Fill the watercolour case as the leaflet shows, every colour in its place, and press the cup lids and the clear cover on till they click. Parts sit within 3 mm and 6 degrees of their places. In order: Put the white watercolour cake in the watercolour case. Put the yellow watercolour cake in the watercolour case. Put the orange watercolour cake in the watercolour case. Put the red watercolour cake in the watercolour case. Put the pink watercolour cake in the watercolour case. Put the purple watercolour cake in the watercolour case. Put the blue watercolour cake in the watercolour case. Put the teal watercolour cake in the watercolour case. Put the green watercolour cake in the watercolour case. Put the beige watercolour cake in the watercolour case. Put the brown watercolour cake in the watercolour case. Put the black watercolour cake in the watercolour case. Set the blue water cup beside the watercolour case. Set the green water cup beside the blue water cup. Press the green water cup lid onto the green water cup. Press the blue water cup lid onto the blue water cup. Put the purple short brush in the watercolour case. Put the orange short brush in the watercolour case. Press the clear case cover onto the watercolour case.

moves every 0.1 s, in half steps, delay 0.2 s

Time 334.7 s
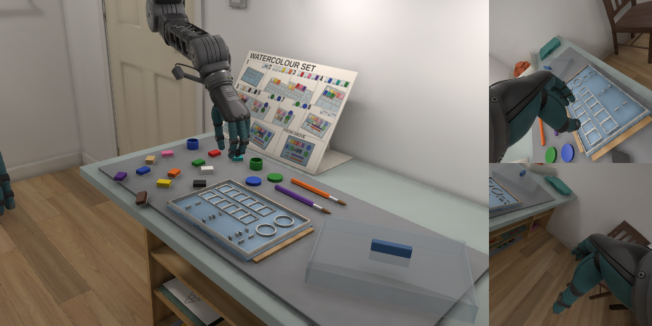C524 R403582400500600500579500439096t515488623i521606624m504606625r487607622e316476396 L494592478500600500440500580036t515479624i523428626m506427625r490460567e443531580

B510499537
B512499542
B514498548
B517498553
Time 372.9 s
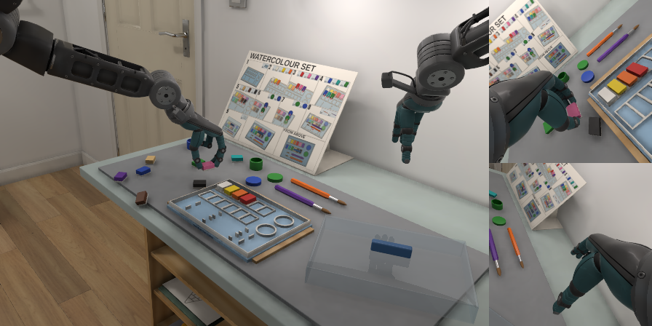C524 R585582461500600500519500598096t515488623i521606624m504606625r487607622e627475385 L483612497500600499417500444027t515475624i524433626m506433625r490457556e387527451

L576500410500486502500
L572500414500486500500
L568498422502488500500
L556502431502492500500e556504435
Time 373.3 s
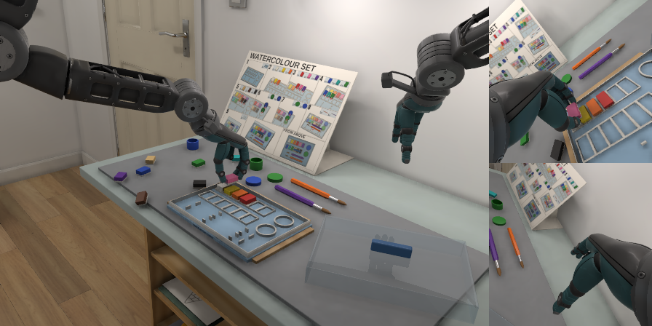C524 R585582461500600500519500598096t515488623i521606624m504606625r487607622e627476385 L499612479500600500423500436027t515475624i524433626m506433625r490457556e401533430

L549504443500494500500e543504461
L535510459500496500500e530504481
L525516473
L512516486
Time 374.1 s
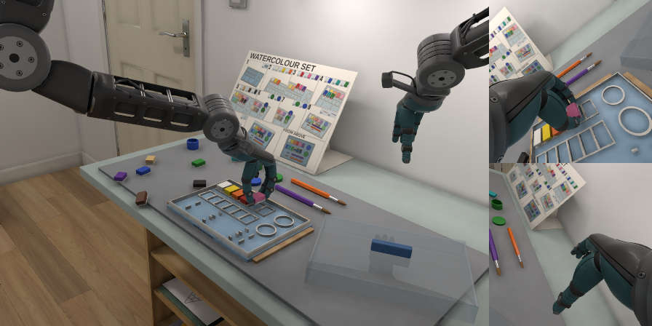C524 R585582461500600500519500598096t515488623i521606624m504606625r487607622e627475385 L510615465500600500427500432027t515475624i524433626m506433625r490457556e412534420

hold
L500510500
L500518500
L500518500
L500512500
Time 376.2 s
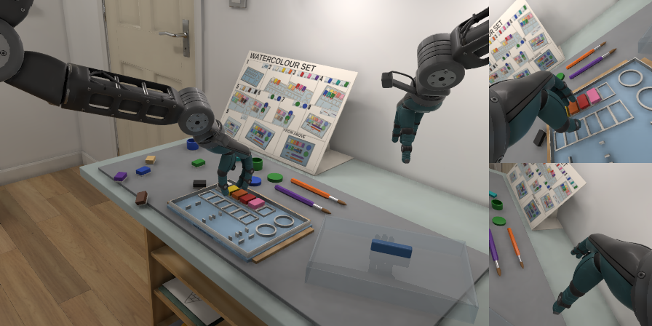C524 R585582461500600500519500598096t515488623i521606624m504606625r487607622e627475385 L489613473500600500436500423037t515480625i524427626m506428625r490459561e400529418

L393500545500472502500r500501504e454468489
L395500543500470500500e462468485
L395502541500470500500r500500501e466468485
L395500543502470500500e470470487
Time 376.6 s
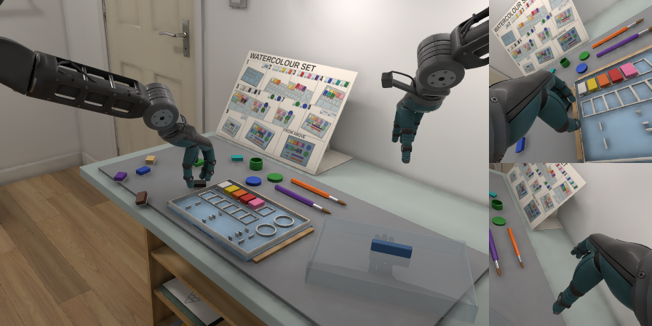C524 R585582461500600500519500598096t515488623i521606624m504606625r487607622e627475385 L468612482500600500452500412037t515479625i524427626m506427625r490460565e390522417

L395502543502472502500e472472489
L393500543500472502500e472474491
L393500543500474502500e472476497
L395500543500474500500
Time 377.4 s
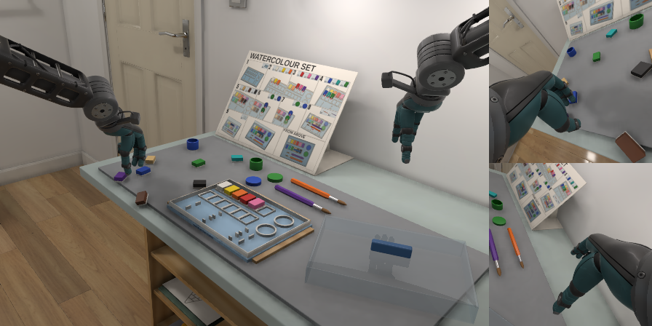C524 R585582461500600500519500598096t515488623i521606624m504606625r487607622e627475385 L430613498500600500483500401037t515479625i524427626m506427625r490460566e378512416

L478514509
L494506504500498500500
hold
hold
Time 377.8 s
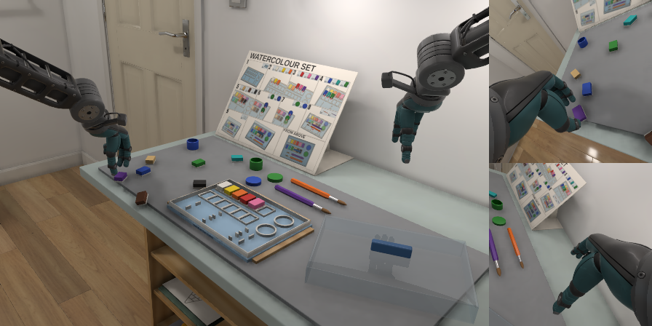C524 R585582461500600500519500598096t515488623i521606624m504606625r487607622e627475385 L424615500500600499485499401037t515479625i524427626m506427625r490460566e377512417

L502510498
L504522498
L504526498
L500520500
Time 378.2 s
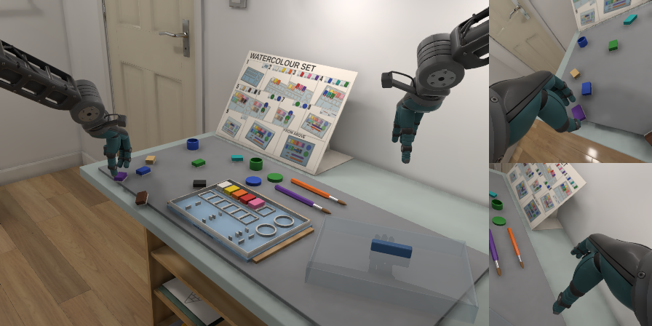C524 R585582461500600500519500598096t515488623i521606624m504606625r487607622e627476385 L424618500500600499486500401037t515479625i524427626m506427625r490460566e379514417

L498512500
L500506500
hold
L500502500
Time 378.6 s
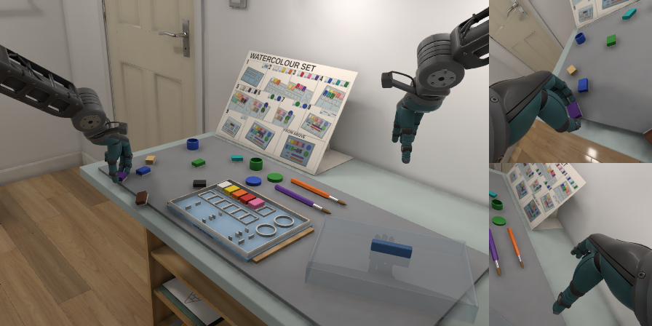C524 R585582461500600500519500598096t515488623i521606624m504606625r487607622e627476385 L424620500500600500486500401037t515479625i524427626m506427625r490460566e380515417

hold
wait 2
Lt500494500i500507500m500505500
hold
Lt500494500i500508500m500505500
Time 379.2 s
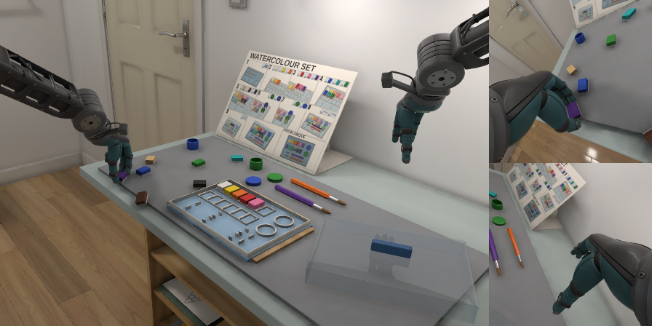C524 R585582461500600500519500598096t515488623i521606624m504606625r487607622e627476385 L424620500500600500486500401036t515479625i524428626m506427625r490460566e380515417

Lt500498499i500504499m500501499
Lt501492498i499505498m500503499r500500499
Lt501486496i499507497m500505498r500500497
Lt502482496i499508498m499506498
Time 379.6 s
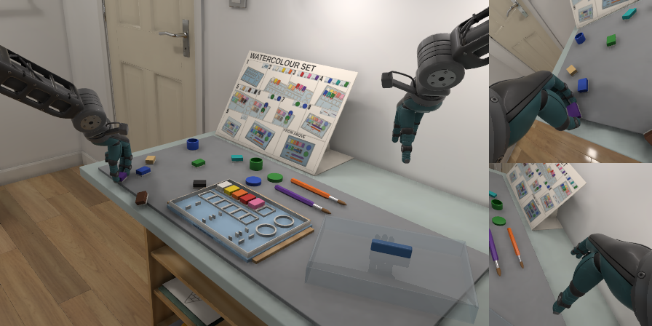C524 R585582461500600500519500598096t515488623i521606624m504606625r487607622e627476385 L424620500500600500486500401029t515476625i524433626m507431625r490460566e380515417

Lt502484496i499509498r500500497
L502488500r500500497
L504470498m500507498
L518458492500502500500r500500497e482480496
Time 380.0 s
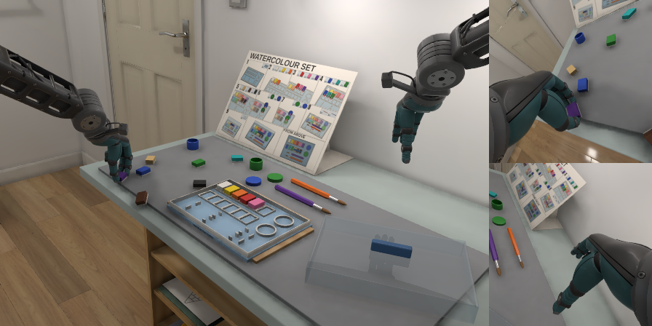C524 R585582461500600500519500598096t515488623i521606624m504606625r487607622e627476385 L424620500500600500486500401027t515474624i524433626m506432625r490460562e380515417

L544458481500508500500e490484492
L575468470500514500500m500506498r500499497e506498488
L597484458500518500500e522512485
L605496453500522500500e530522487
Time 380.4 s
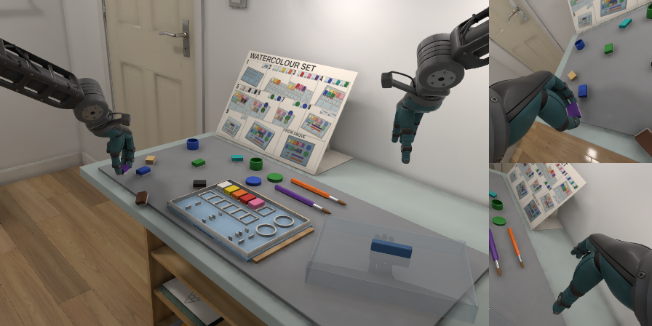C524 R585582461500600500519500598096t515488623i521606624m504606625r487607622e627475385 L430612498500600500482500402027t515474624i524433626m506432625r490460559e379512415

L609500453500524500500r500499499e532526491
L609500453500526500500e532526497
L609500453500528500500e530528503
L607500453500528498500r500499499e532528507
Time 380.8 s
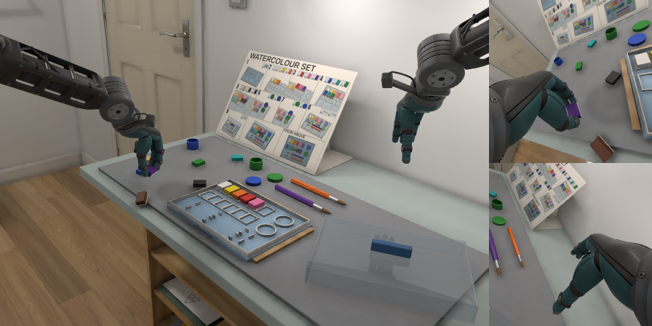C524 R585582461500600500519500598096t515488623i521606624m504606625r487607622e627476385 L451611488499600500468500405027t515474624i524433626m507432625r490458557e385517413

L605500453500528498500
L607498453500528500500
L607500453498528500500
L607500455498526500500
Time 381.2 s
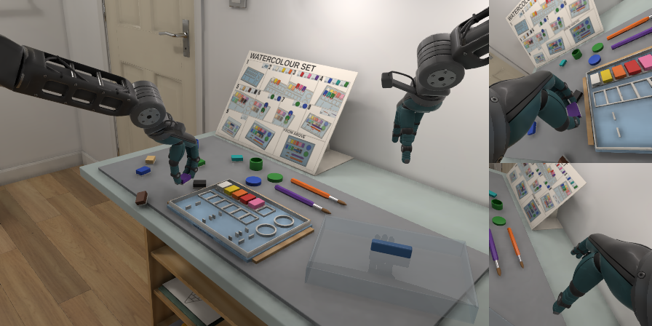C524 R585582461500600500519500598096t515488623i521606624m504606625r487607622e627475385 L472611479500600500450500413027t515474624i524433626m507432625r490457556e392523414

L607498455500526498500
L605498453500524498500e554530511
L599500454500520500500e556528511
L587502462500516500500
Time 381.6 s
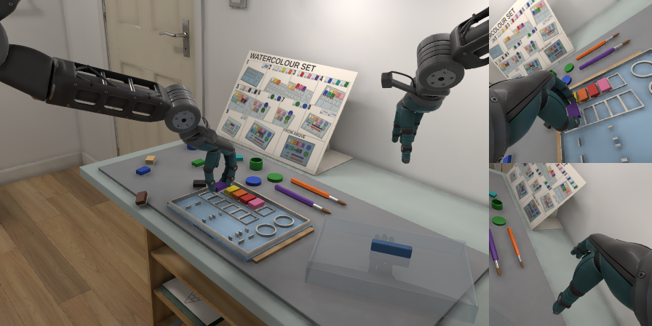C524 R585582461500600500519500598096t515488623i521606624m504606625r487607622e627476385 L494611469499600500435500424027t515474624i524433626m507432625r490457556e403529416

L577504468498514500500e544524521
L557508475e531520529
L538516485500504500500e524514521
L520516490500502498500
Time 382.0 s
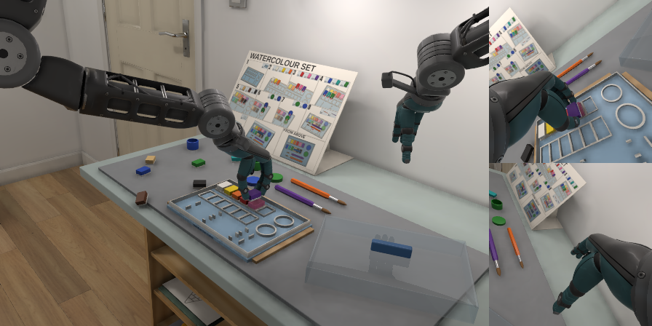C524 R585582461500600500519500598096t515488623i521606624m504606625r487607622e627476385 L512612461499600500427499432027t515474624i524433626m507432625r490457556e412534420

hold
hold
hold
L500500500
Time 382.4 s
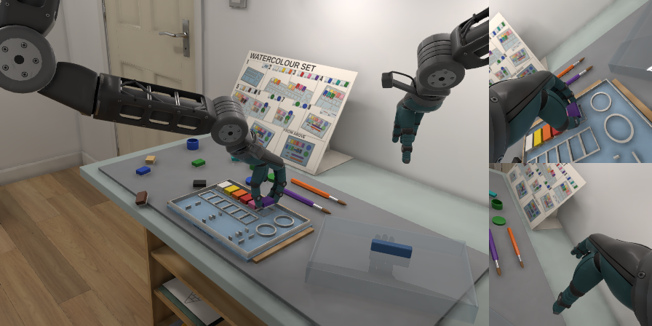C524 R585582461500600500519500598096t515488623i521606624m504606625r487607622e627475385 L515614460500600500426500433027t515474624i524433626m507432625r490457556e414535421

L500502498
L500510500500496500500
L498518500500492500500
L500520500500492500500
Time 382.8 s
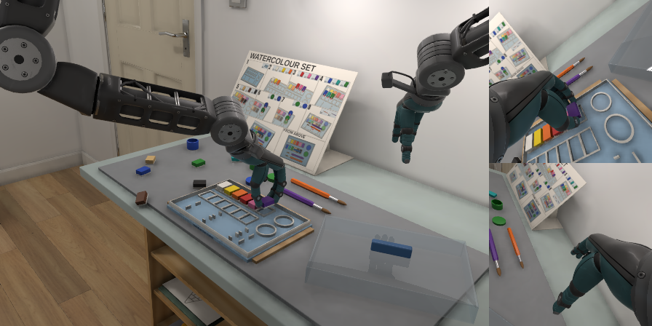C524 R585582461500600500519500598096t515488623i521606624m504606625r487607622e627475385 L515615460500600500427500432027t515474624i524433626m507432625r490457556e415535420

L500516498
L500510498
L500506500
L500504500
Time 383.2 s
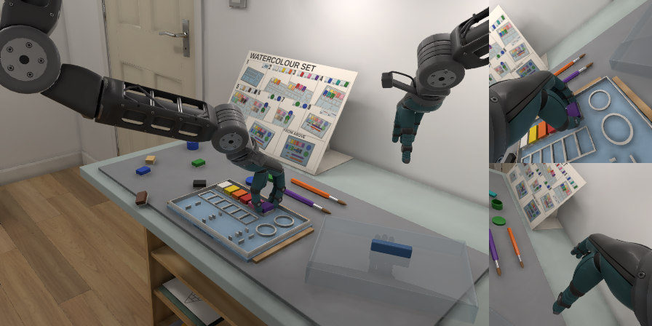C524 R585582461500600500519500598096t515488623i521606624m504606625r487607622e627475385 L515618460500600500429500429027t515474624i524433626m507432625r490457556e417535419

hold
hold
L498502498t501492498i499505499m500503499
Lt500499500i500500501m500501500
L496500498t500502500i500498500m500498500
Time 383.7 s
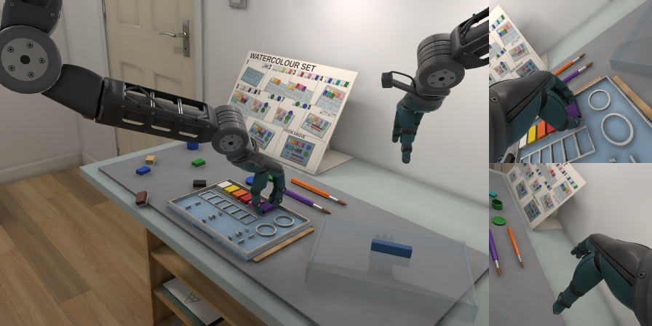C524 R585582461500600500519500598096t515488623i521606624m504606625r487607622e627475385 L515618460500600500429500429027t515475624i524433626m507432625r490457556e417535419

L496496498t500504500i500496499m500496500
L492484500i500496499m500496500
L486470508
L465468523i500497500m499500500r500501502
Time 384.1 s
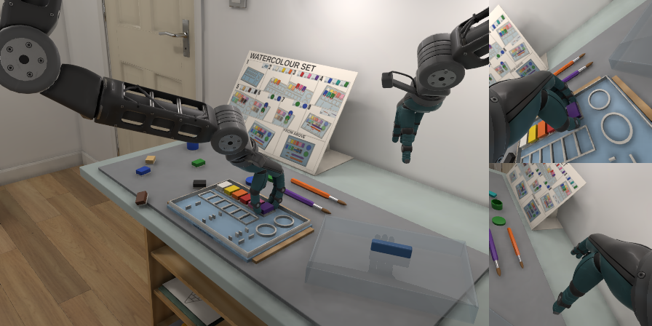C524 R585582461500600500519500598096t515488623i521606624m504606625r487607622e627476385 L514618460500600500429500429034t515478624i524430626m507429625r490457556e416535419

L443478539500498500500i500499500m500501500r500502505
L419490552500494500500m500500501r500501505
L407496560500494500500i499500500m500499500r500501506
L400500564500494500500r500501505
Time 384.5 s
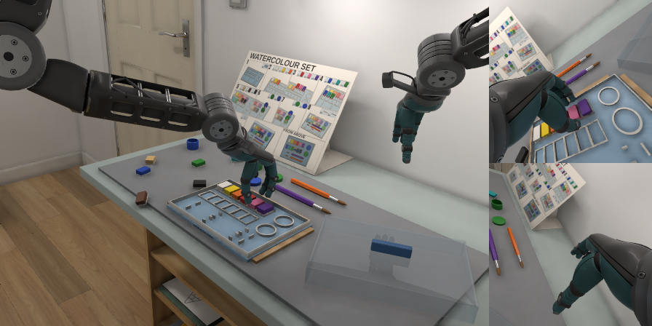C524 R585582461500600500519500598096t515488623i521606624m504606625r487607622e627475385 L504613466500600500430500428037t515479624i524427625m506428625r490459560e406533421

L400502564500492500500r500501504e427476538
L400502564500492502500i500501500
L400500564500492502500r500500501
L400500564500492500500r500500501
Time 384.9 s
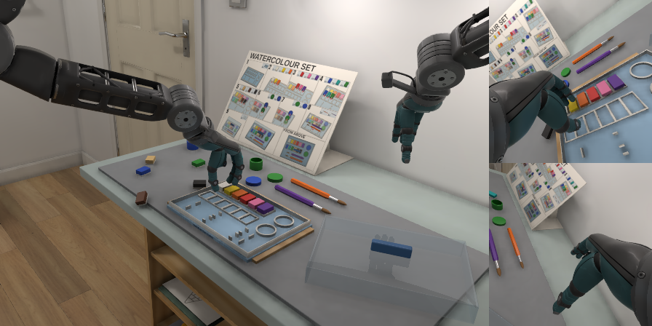C524 R585582461500600500519500598096t515488623i521606624m504606625r487607622e627475385 L486613477500600500434500425038t515480624i524427625m506427625r490460565e391528428

L400500564500492500500
L400500564500492500500
L400500564500492500500
L400502562500492500500e451456541
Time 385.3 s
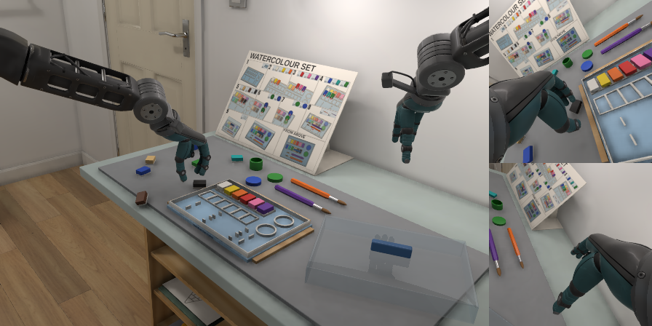C524 R585582461500600500519500598096t515488623i521606624m504606625r487607622e627475385 L464612492500600500438499421037t515480624i524428625m506427625r490460566e379520435

L402502562500492500500e455456541
L413502556500494500500e463460539
L425504548500496500500e471466533
L445512535e485480524
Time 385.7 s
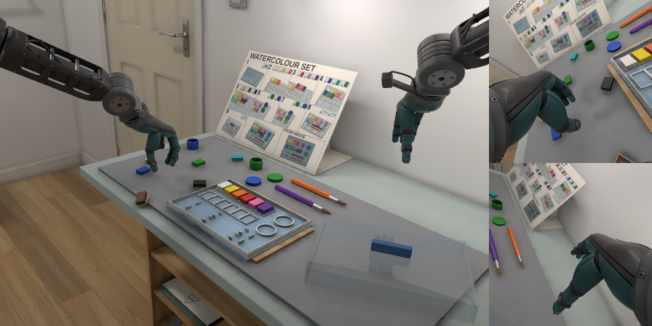C524 R585582461500600500519500598096t515488623i521606624m504606625r487607622e627475385 L445612504500600499442500418037t515480624i524428625m506427625r490460566e369511443

L463516525502498500500e496494514
L482512512e500500506
Le500502502
hold
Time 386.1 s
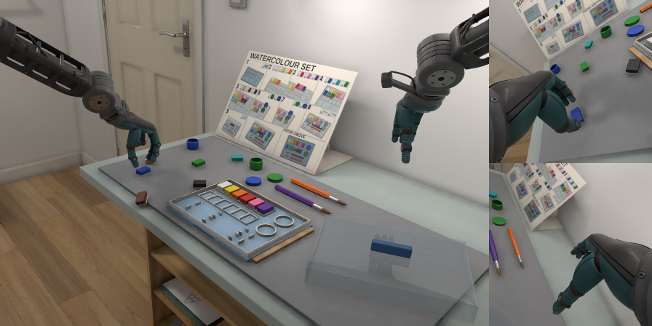C524 R585582461500600500519500598096t515488623i521606624m504606625r487607622e627476385 L436615510500600500443500418037t515480624i524428625m506427625r490460566e367509447

hold
hold
L502512498
L504524498
L504526498
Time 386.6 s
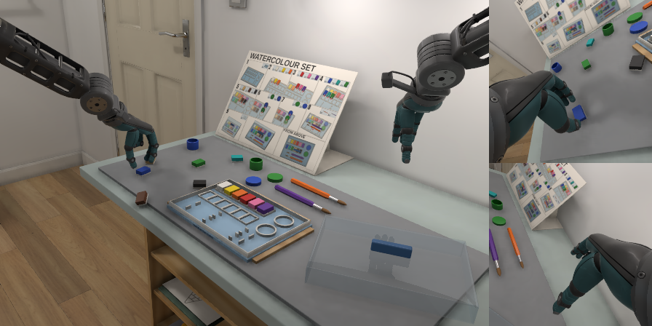C524 R585582461500600500519500598096t515488623i521606624m504606625r487607622e627475385 L436615510500600500443500418037t515480624i524428625m506427625r490460566e368509447

L502520500
L500512500
L500508500
hold
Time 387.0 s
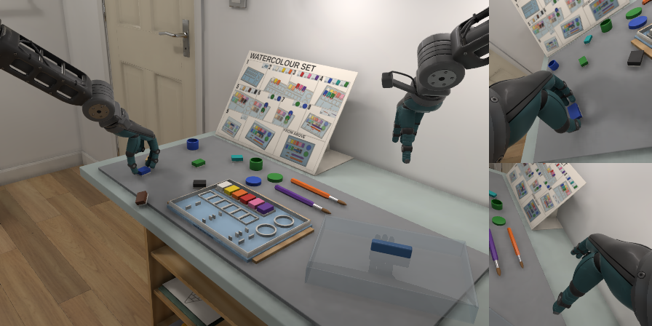C524 R585582461500600500519500598096t515488623i521606624m504606625r487607622e627476385 L437620509500600500443500418037t515480624i524428625m506427625r490460566e370512446

hold
hold
Lt500495500i500505500m500504500
hold
Lt500495500i500505500m500504501
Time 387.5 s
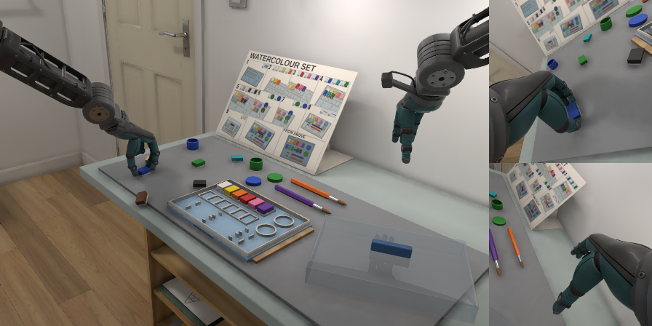C524 R585582461500600500519500598096t515488623i521606624m504606625r487607622e627476385 L437620509500600500443500418035t515479624i524429625m506428625r490460566e370513446

Lt500500499i500501500m500504501
Lm500505500
Lt500494499i500503499m500502499
Lt501487498i499506499m500502498r500500497
